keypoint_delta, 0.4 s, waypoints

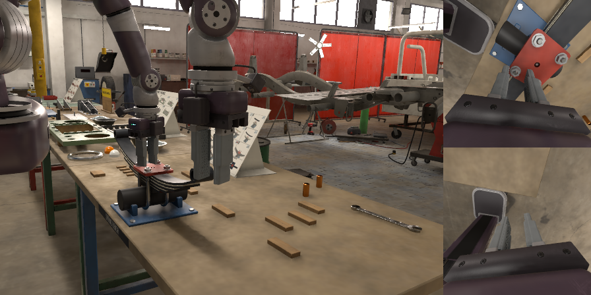R -12 155 562, 0 100 1, 79 0 -61, 28. L -204 261 1059, -1 100 1, 57 0 82, 31. Base. Camera 425, 0 20 98, 100 -2 0

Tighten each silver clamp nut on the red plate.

R500500500 L501515497501500499503500498 B500500500
